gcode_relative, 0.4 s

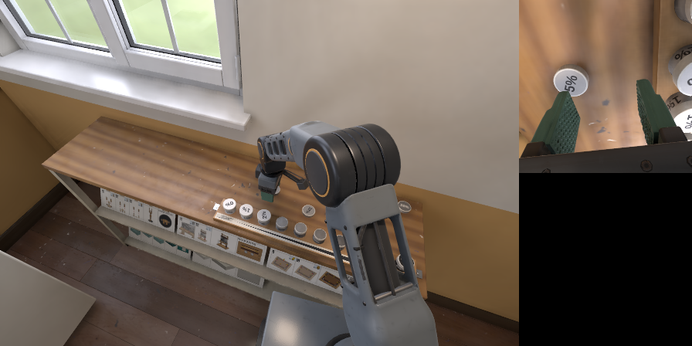R 481 269 65, 0 0 -100, -100 10 0, 58. Base. Camera 14 186 718, 62 16 -77, 25 -97 0

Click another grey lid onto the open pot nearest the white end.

G91 G1 X37.3 Y-1.7 Z-17.0
